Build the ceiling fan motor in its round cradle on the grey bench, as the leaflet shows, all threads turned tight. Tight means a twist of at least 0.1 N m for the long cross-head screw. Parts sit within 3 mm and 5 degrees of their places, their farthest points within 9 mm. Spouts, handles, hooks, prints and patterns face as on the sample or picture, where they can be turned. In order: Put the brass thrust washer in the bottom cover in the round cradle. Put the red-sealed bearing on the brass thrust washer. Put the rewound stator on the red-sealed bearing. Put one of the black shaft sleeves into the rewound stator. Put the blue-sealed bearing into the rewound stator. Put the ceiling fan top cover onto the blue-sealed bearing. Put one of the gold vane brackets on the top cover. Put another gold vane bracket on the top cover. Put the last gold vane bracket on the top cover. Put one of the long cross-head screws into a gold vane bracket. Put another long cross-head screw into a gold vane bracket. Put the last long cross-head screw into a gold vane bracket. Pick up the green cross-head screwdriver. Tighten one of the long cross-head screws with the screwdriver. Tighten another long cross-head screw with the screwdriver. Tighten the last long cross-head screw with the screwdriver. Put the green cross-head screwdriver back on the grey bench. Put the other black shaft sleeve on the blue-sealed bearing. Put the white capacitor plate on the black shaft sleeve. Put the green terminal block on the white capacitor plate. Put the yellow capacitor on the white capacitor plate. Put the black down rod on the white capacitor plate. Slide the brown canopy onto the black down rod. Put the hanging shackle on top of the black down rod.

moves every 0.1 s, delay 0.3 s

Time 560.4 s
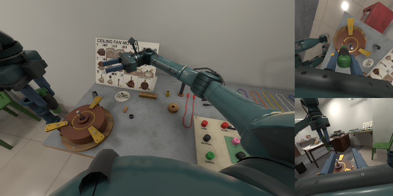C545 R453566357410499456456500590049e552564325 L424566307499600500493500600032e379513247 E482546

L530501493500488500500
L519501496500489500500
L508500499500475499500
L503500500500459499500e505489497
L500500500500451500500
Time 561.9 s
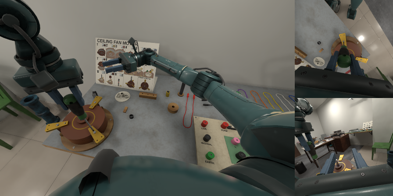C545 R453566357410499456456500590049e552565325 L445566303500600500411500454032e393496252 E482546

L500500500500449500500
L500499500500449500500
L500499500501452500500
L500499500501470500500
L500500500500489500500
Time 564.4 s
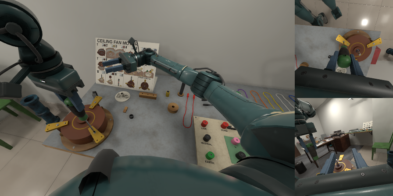C545 R453566357410499456456500590049e552564325 L445569303500600500411500546032e389502254 E482546

L500502501500563500500
L500502501500563500500e496513505
L500502501500562500500
L500502501500562500500e498510504
L501502501500562500500
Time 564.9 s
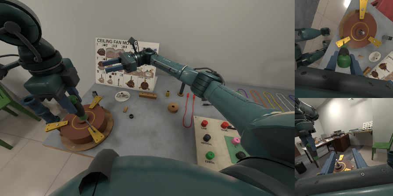C545 R453565357410499456456500590049e552564325 L445568303500600500502500600032e387509257 E482546

L501502500500563500500
L501502500500563500500e497511503
L501502500500563500500
L501502500500563500500
L500501500500559500500e498509502
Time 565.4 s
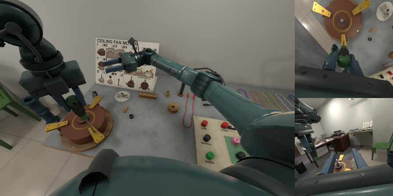C545 R453566357410499456456500590049e552564325 L445569303500600500591500542032e386515259 E482546

L500501500500537499500
L500501500500515499500
hold
hold
L500499500500475500500
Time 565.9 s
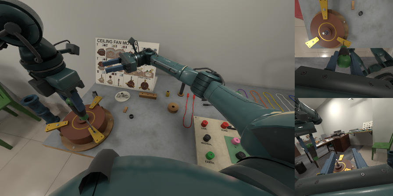C545 R453566357410499456456500590049e552564325 L445569303500600500590500456032e385519260 E482546

L500497501500450500500
L500497501500439500500e502487496
L499499500500438500500
L499500500501438500500
L499500500501438500500e501489495
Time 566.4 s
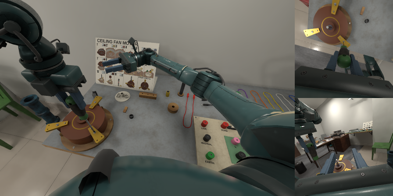C545 R453566357410499456456500590049e552564325 L445568303500600499600500499032e385518260 E482546

L499499500500438499500
L499499500500438499500
L499500499500438500500e503488495
L500500499500439500500
L500499499500439500500
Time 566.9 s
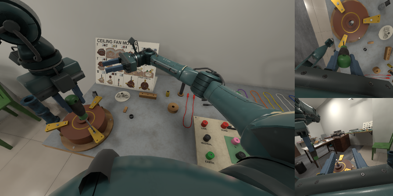C545 R453566357410499456456500590049e552564325 L445568303500600500545500590032e386512258 E482546

L500500499500438500500e504486495
L499500499500438500500
L500500499500438500500
L501500499500438500500e507485495
L501500499500439500500
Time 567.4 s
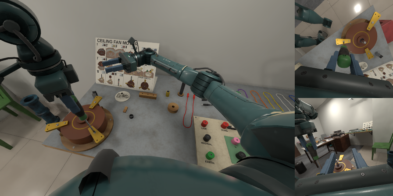C545 R453566357410499456456500590049e552564325 L445568303500600500439501579032e388506255 E482546

L501499499500438500500
L501500499500438500500e510484495
L500500500500439500500
L501500500500439500500
L501500500500438500500e514482495
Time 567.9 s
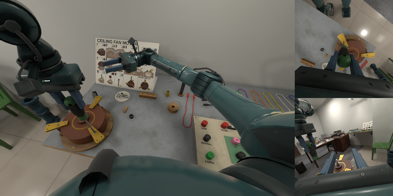C545 R453566357410499456456500590049e552564325 L445568302501600500402500479032e391498253 E482546

L501501500500438500500
L501502500500438500500
L501503500500447500500
L500502500500488500500
L500503500499533500500
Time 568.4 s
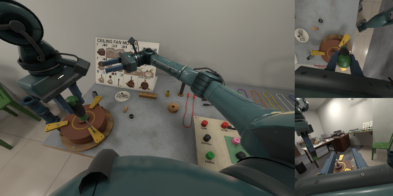C545 R453565357410499456456500590049e552564325 L446568303500600500487500401032e399487249 E482546

L499503500499557500500e485517507
L498503499499562500500
L498503499500563500500
L498503499500563500500
L498503500499564500500e488518505
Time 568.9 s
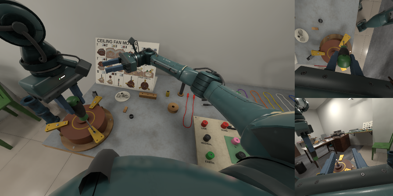C545 R453566357410499456456500590049e552565325 L446569303500600500455500411032e398490251 E482546

L499503501499563500500
L499503501499563500500
L499503500499564500500e491516505
L499503500500564500500
L499503501500563500500
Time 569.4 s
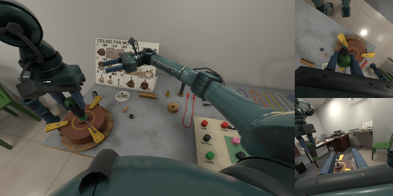C545 R453566357410499456456500590049e552564325 L445569303500600500400500501032e391498253 E482546

L499503501499563500500e494515505
L499503502499563500500
L499503501499563500500
L499503501499563500500e495514504
L500503501500563500500
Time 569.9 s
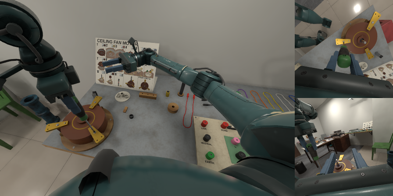C545 R453566357410499456456500590049e552564325 L445569303500600500458500591032e388506256 E482546

L500503501500563500500e497512504
L500503501500564500500
L500503501500564500500
L500503500500563500500e497512503
L500503500500562500500
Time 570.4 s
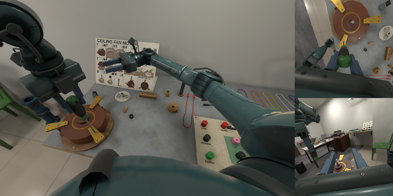C545 R453566357410499456456500590049e552565325 L445569303500600500563500577032e386512258 E482546

L500502500500563500500
L500501500499560500500e497510502
L500501500500539499500
L500501500500515499500
L500501500500503500500
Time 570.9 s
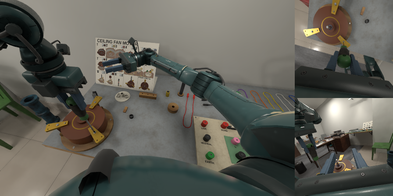C545 R453566357410499456456500590049e552564325 L445569303500600500597500477032e385518260 E482546

hold
L500501501500496499500
L499499501500475499500
L499497501500453499500e501492497
L499497501500441500500
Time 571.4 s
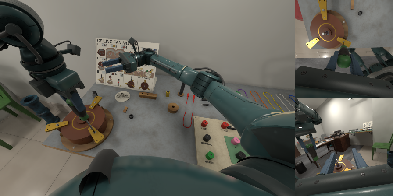C545 R453566357410499456456500590049e552564325 L445569303500600500590500455032e385519260 E482546

L500498500500439500500e502488496
L499500500500438500500
L499500500500438500500
L499500500500438500500e502488495
L499499500501438500500
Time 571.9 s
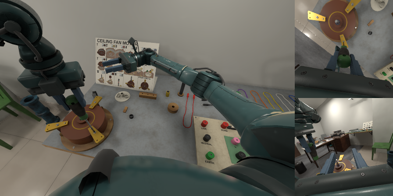C545 R453566357410499456456500590049e552564325 L445568303500600500591500542032e385515259 E482546

L499499499501438500500
L500500499500438500500e503487495
L500500499500438500500
L500499499500439500500
L500500499500439500500e504487495
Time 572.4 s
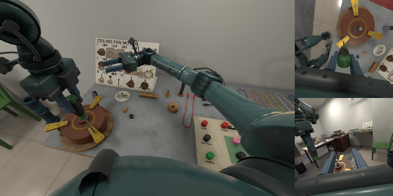C545 R453566357410499456456500590049e552564325 L445568303500600500501500600032e387509257 E482546

L500500499500438500500
L500500499501438500500
L501500499501438500500e507485494
L501500499500438500500
L501499500500438500500e510483495
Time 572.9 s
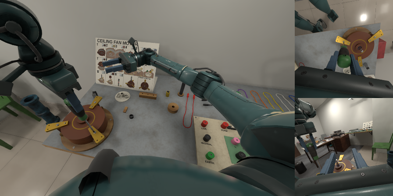C545 R453566357410499456456500590049e552564325 L445568303500600499411500545032e389503254 E482546

L501499500500438500500
L501500500500439500500e513482494
L501501500500439500500
L501501500500439500500
L500502500500438500500
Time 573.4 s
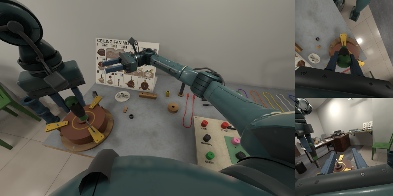C545 R453566357410499456456500590049e552564325 L445568302500600499421500439032e394495252 E482546

L500502500500446500500
L500502500500488500500
L500503499500534500500e492509504
L499503499499557500500
L499503499499562500500
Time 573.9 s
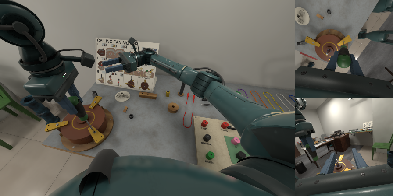C545 R453565357410499456456500590049e552564325 L446569303500600500509500400032e401486249 E482546

L499503500499563500500
L499503500499563500500e487518506
L498503500499563500500
L498503500500563500500
L498503500500563500500e489517504
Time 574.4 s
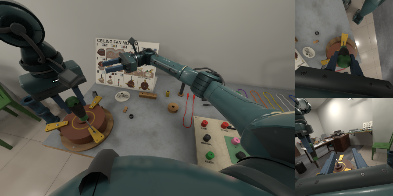C545 R453566357410499456456500590049e552564325 L445569303500600500414500448032e394495252 E482546

L499503501499563500500
L499503501499563500500
L499503501499563500500e493515504
L499503501500563500500
L499503501500563500500
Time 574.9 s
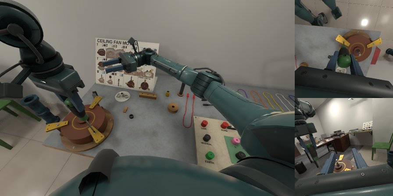C545 R453566357410499456456500590049e552564325 L445569303500600500416500555032e389503255 E482546

L500503501500563500500e494514504
L500503501499563500500
L500503501499563500500e496512504
L500503501500563500500
L500503501500563499500
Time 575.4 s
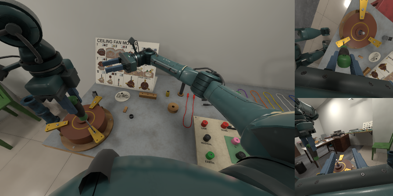C545 R453566357410499456456500590049e552564325 L445569303500600500501500600032e387508256 E482546

L500503501500563500500e497512504
L501503500500563500500
L501502500500563500500
L500502500500564500500e498511503
L500501500499559499500
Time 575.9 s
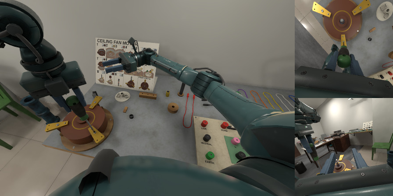C545 R453566357410499456456500590049e552565325 L445569303500600500591500542032e386514259 E482546

L500501500500538500500
L500501500500515500500
hold
hold
L500499500500476499500
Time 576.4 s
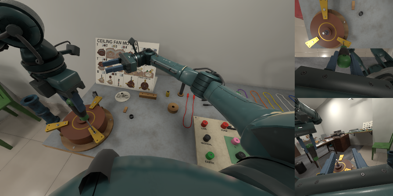C545 R453566357410499456456500590049e552565325 L445569303500600500590500456032e385519260 E482546

L499497501500451499500e501490496
L499497501500439499500
L500498500500438500500
L499500500500439500500e502489496
L499500500500439500500
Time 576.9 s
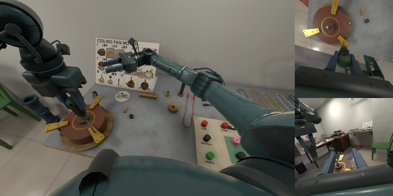C545 R453566357410499456456500590049e552565325 L445569303500600500600500499032e385517259 E482546

L499499500500438500500
L499500500500438500500e503487495
L499500500500438500500
L500500499500439500500
L500500499500438500500
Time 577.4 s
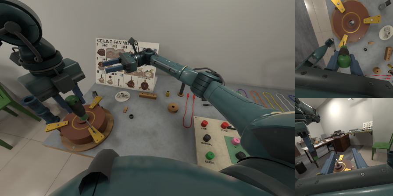C545 R453566357410499456456500590049e552564325 L445569303500600499544500590032e386512258 E482546

L499500499500438500500e504486494
L500499499501438500500
L500499499501438500500
L501500499500439500500e507485495
L501500499500439500500
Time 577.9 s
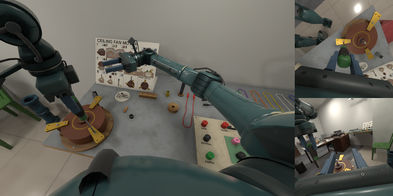C545 R453566357410499456456500590049e552564325 L445569303500600499439501579032e388505255 E482546

L501499499500438500500
L501500499500438500500e509484495
L501500500500438500500
L501500500500438500500
L501500500500438500500e514482494
